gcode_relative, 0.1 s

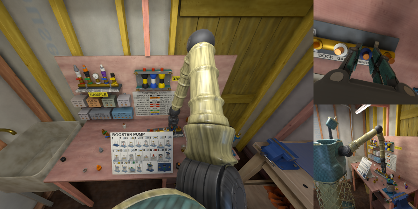R 437 -670 73, 7 -8 -99, -74 -67 1, 30. Base. Head -49 35. Camera 108 -68 822, 53 -62 -58, -76 -65 0

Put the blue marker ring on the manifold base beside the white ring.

G91 G1 X0.0 Y0.0 Z0.0 A0.0 B0.0 C0.0 S56.3
